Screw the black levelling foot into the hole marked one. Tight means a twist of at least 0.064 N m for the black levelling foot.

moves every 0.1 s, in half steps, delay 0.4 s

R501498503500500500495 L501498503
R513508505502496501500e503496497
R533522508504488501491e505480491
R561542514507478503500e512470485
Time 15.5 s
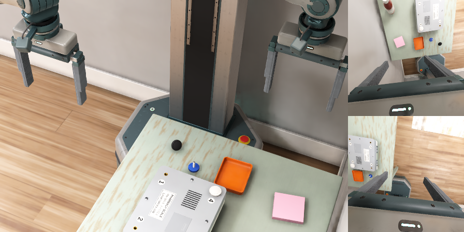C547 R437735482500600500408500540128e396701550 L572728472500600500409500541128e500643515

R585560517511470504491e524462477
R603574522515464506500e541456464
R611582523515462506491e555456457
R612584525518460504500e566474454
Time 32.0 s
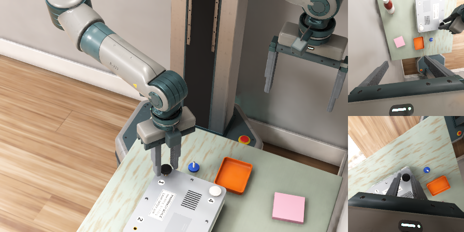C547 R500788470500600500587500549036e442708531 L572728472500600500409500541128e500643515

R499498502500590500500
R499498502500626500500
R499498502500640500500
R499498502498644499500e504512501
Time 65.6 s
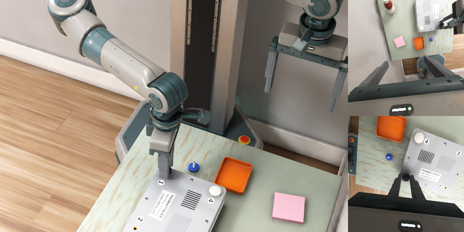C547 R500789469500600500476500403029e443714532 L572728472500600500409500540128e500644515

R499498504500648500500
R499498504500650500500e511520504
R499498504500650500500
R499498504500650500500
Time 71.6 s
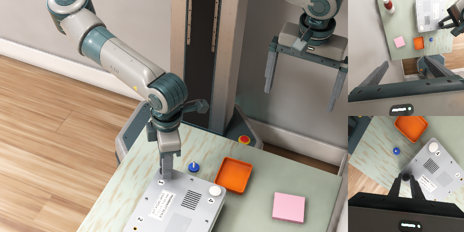C547 R500789469500600500506500400029e443713532 L572728472500600500409500541128e500644515

R499498504499650502500
R499498504500650500500
R499498504500648500500e511520504
R499498504500648500500
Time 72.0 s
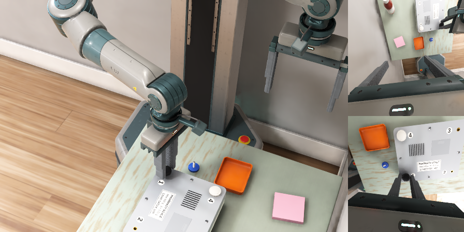C547 R500789469500600500431500428029e443715533 L572728472500600500409500541128e500644515

R499498504500648500500
R499498504500648500500
R499498504500648500500e513522505
R499498504500648500500
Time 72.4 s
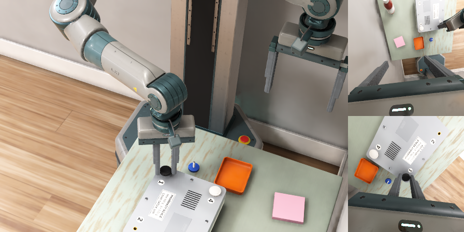C547 R500789469500600500400500502029e444719534 L572728472500600500409500541128e500644515

R500498504500648500500
R500498504500648500500
R500498504500648500500e519526507
R500498504500634500500
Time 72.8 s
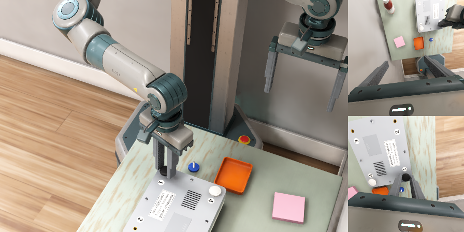C547 R499789469500600500434500575029e445723535 L572728472500600500409500541128e500644515

R499498504500558500500
R499498504500468500510
R499498504500398500507
R499498502500366500500e489468489
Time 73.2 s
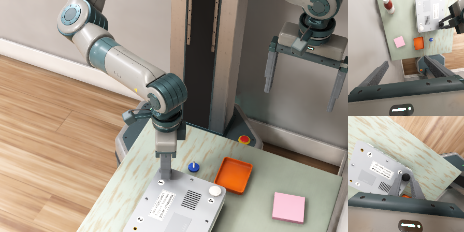C547 R499790469500600500510500600029e447727537 L572728472500600500409500541128e500644515

R499496502500356500500
R499496502500354500500
R499498504500352500500
R499498504500352500500e492470488
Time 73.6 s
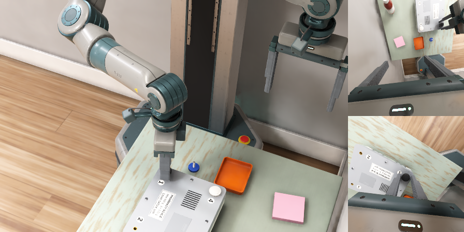C547 R499790470500600500506500600036e447728537 L572728472500600500409500541128e500644515

R499498504501352498500
R499496502502352501500
R499496502502350501500
R499496502500350500500
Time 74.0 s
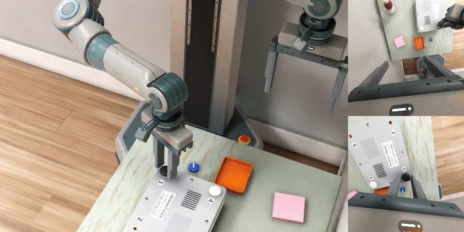C547 R500790470499600500425500566036e445723535 L572728472500600500409500541128e500643515

R499498502501350498500
R499498504501352498500e497478492
R499498504500352500500
R499496502500352500500
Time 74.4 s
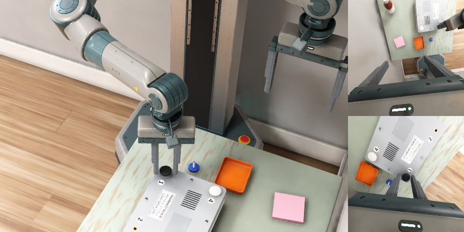C547 R500789470499600500401499489036e444719534 L572728472500600500409500541128e500644515

R499498502500352500500
R499498504500352500500e503480493
R499498502500352500500
R499496504500350500500
